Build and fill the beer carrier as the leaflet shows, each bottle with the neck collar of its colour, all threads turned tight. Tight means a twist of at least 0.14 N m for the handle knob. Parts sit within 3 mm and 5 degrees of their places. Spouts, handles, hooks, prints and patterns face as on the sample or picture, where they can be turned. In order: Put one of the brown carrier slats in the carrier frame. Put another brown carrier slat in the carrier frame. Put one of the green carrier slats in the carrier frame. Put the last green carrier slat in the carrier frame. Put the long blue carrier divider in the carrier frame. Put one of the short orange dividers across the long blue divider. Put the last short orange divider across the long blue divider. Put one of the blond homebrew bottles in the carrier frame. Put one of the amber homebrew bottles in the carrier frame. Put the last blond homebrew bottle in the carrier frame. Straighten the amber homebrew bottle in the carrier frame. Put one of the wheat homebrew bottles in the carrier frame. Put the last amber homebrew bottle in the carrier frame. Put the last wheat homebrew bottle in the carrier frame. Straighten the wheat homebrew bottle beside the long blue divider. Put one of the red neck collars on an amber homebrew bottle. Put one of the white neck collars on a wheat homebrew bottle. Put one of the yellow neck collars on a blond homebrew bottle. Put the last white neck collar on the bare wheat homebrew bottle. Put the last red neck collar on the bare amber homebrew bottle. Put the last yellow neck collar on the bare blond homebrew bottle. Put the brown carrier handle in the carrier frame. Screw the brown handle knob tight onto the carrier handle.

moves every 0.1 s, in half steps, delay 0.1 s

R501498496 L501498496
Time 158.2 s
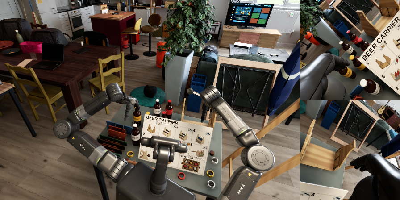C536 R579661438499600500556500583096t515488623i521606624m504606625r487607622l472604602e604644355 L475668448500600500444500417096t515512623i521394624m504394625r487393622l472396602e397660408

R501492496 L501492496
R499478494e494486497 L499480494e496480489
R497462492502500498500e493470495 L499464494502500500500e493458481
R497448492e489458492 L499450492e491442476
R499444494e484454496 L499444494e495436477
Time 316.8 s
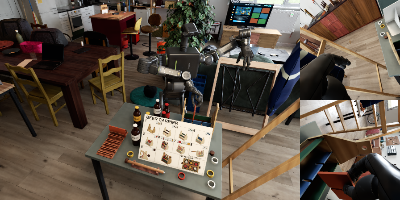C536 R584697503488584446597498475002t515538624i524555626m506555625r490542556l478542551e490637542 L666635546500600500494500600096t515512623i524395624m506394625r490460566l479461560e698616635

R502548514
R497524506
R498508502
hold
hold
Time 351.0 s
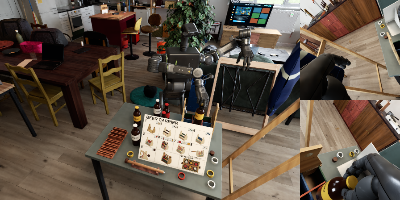C536 R590684488500600500526500404018t514529625i525562626m506563625r490543556l478542551e507634539 L666635546500600500494500600096t515512623i524395624m506394625r490460566l479461560e698616635

R495492505
R495492505
hold
hold
hold
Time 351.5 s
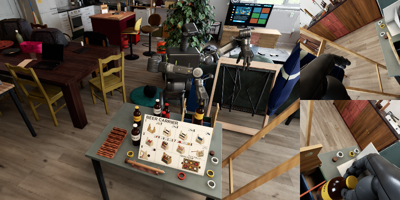C536 R589684489500600500526500404018t515529625i524562626m506563625r490543556l478542551e507633539 L666635546500600500494500600096t515512623i524395624m506394625r490460566l479461560e698616635

R498498502
R498502502
R498508502
R500512502498500498500
R500520502
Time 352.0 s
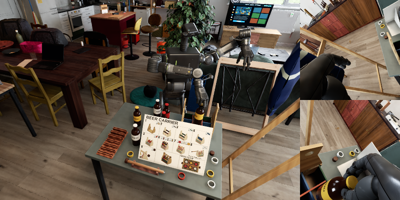C536 R589685489500600500526500404018t515529625i524562626m506563625r490543556l478542551e507634539 L666635546500600500494500600096t515512623i524395624m506394625r490460566l479461560e698616635

R498528502
R498542502
R497556504
R497560504e505530493
R498556502e505524495
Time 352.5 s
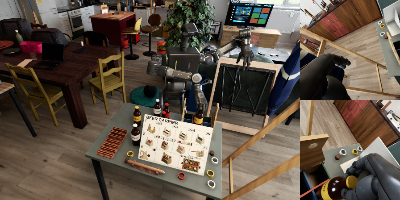C536 R589696489501600499526499403018t515529625i524562626m506563625r490543556l478542551e507640537 L666635546500600500494500600096t515512623i524395624m506394625r490460566l479461560e698616635

R498538502
R498524502
R497508504
hold
R498494502
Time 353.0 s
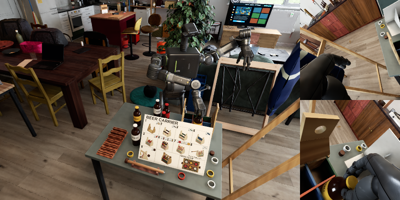C536 R589707489501600499526499403018t515529625i524562626m506563625r490543556l478542551e507645537 L666635546500600500494500600096t515512623i524395624m506394625r490460566l479461560e698616635

hold
R498498502t502516496i498489497m500494498
R498500502t501505499i499496499m500498499
R497502504t500499500i500501500m500501500
R497502504t500499500i500502500
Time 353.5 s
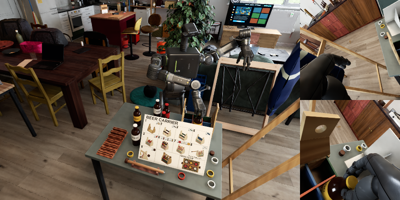C536 R589707489501600499526499403019t515528625i524562626m506563625r490543556l478542551e507645536 L666635546500600500494500600096t515512623i524395624m506394625r490460566l479461560e698616635

R498502502t500499500i500502500m500502500
Rt500498500i500503500m500503500
Rt500495500i500507500m500506500r500499501l500499501
Rt501492499i499510499m500509500r500499502
Rt501495499i499507499m500506500r500498506l501498505
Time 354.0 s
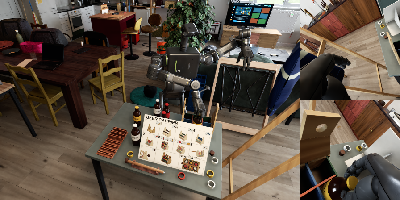C536 R589708489501600499526499403027t515525625i524566626m506567625r490543556l478542551e507646536 L666635546500600500494500600096t515512623i524395624m506394625r490460566l479461560e698616635

Rt500498499r500499504l501499503
R496494501r500497505l501499506
R498474502t500501500r500498504
R494452499500502500500l500499504
R475442492500508500500l500500502
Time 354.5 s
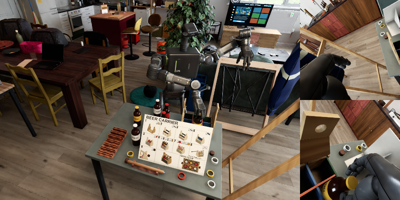C536 R589706489501600499526499403038t515520624i523573625m506573625r490539563l479540557e507645537 L666635546500600500494500600096t515512623i524395624m506394625r490460566l479461560e698616635

R448444484500516500500r500501501l500500501e474464510
R421460476500522500500r500501501
R401476469502528500500r500501501
R392488476502530500500r500501501
R393492486500528500500e436490521
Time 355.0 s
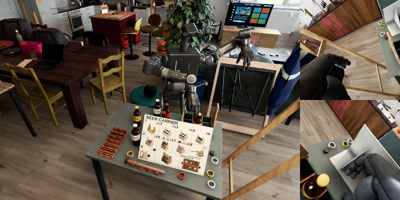C536 R574695484501600500511500401037t515521624i523573625m506573625r490540565l478539559e498639539 L666635546500600500494500600096t515512623i524395624m506394625r490460566l479461560e698616635

R392496504500528500500
R392496519500528502500
R392500533500526502500
R397502540500526500500e427498540
R405506543502526500500e433500541
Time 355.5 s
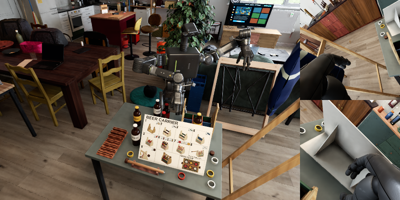C536 R546694486500600499485499401037t515521624i523573625m506573625r491541566l478539559e479638547 L666635546500600500494500600096t515512623i524395624m506394625r490460566l479461560e698616635

R413508540502524500500e442500540
R437514529502516500500
R459516518502510500500
R480512509
R493504503500502502500
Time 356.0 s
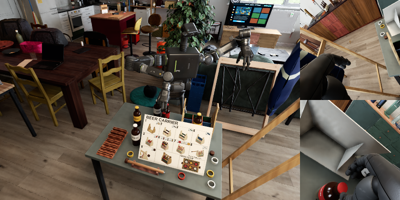C536 R527697495501600500468500405037t515521624i523573625m506573625r491541566l478539559e465639556 L666635546500600500494500600096t515512623i524395624m506394625r490460566l479461560e698616635

hold
hold
hold
hold
R498500498
hold
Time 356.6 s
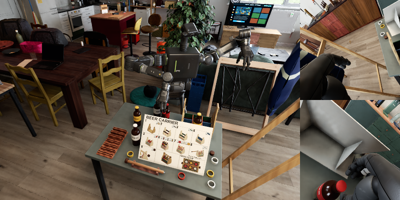C536 R526697495500600500467500406037t515521624i523573625m506573625r491541566l478539559e465639556 L666635546500600500494500600096t515512623i524395624m506394625r490460566l479461560e698616635

hold
hold
R500514500
R500530498
R500542498
R498544498
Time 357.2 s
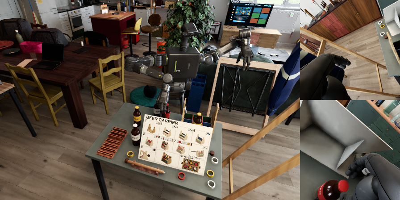C536 R527701495500600500467500406037t515521624i523573625m506573625r491541566l478539559e465640555 L666635546500600500494500600096t515512623i524395624m506394625r490460566l479461560e698616635

R498540500
R500530502
R500514502
hold
hold
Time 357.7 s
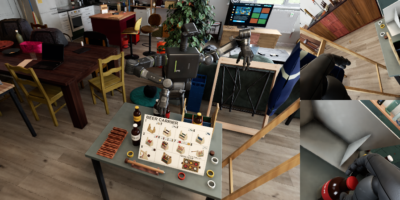C536 R527710495500600500467500406037t515521624i523573625m506573625r491541566l478539559e465645554 L666635546500600500494500600096t515512623i524395624m506394625r490460566l479461560e698616635

Rt500502500i500497500m500497500
Rt500504500i500495500m500495500
Rt500504500i500495500m500495500
Rt500504500i500495500m500495500
Rt500503500i500495500m500495500
Rt500503500i500495500m500495500
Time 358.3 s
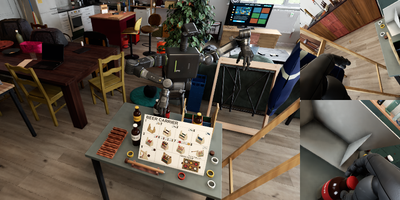C536 R527710495500600500467500406029t515524624i523568625m506568625r491541566l478539559e465645554 L666635546500600500494500600096t515512623i524395624m506394625r490460566l479461560e698616635

Rt500504500i500495500m500495500
Ri500495500m500499500
Rt500501500i500499500m500499500
Rt500507498i499497499m500496498r500500499
Rt501514496i499494498m499492497r499500497l500500497
Rt501519495i499491497m499490496l501500497
Rt501518495r500500497
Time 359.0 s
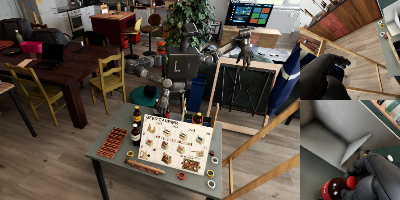C536 R527709495500600500467500406020t515528624i523562626m506564625r490541565l478539559e465645554 L666635546500600500494500600096t515512623i524395624m506394625r490460566l479461560e698616635

Rt501518495i499491497m500490496r500500497l501501498
R498498500l501501498
R498492500i498491497r500500497l500500498
R500482498r500501497l500500498
R503462496e504476503
